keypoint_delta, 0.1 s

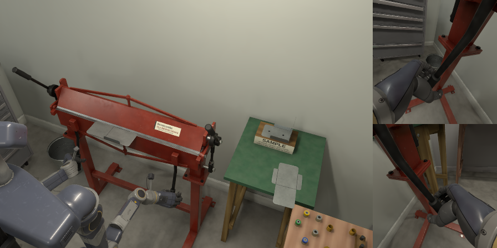R -63 1406 958, 22 69 69, 95 2 -32, 39, tips 15 20 124, 21 74 126, 4 74 125, -13 75 122, -27 77 110. L -587 1406 1185, 36 70 62, 88 -3 -47, 39, tips 15 -20 124, 21 -74 125, 4 -75 125, -13 -75 121, -27 -77 109. Base. Camera 1945, 0 69 72, 100 0 0

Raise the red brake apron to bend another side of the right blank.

R502508508510500496491499503t500505500i500494500m500495501r500494500l500497500 L504508507491499505509499495t500495500i500505500m500505500r500505500l500504500 B500500500
